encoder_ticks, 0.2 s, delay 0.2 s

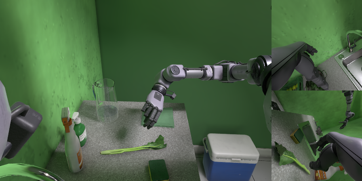R joints -2 65 121 113 -54 -88, 446 -281 1045, 51 34 -79, -15 94 31, 46, tips 15 16 125, 23 77 125, 5 77 125, -11 40 66, -27 38 60. L joints -22 145 69 -23 49 164, 592 425 1385, 0 0 -100, -100 0 0, 96, tips 15 12 123, 26 -105 124, 5 -106 125, -16 -106 122, -40 -102 103. Torso joints 497. Camera 422 448 1608, 8 -87 -49, -100 -8 -2
2024,2784,3430,3329,1430,1050,46,15,16,125,23,77,125,5,77,125,-11,40,66,-27,38,60,1796,3698,2833,1789,2610,3917,96,15,12,123,26,-105,124,5,-106,125,-16,-106,122,-40,-102,103,497

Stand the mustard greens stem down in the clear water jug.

1971,2744,3418,3336,1469,911,46,15,16,125,23,77,126,5,77,125,-11,40,66,-27,37,60,1795,3698,2833,1789,2609,3918,96,15,12,123,26,-105,124,5,-106,125,-16,-106,122,-40,-102,103,497
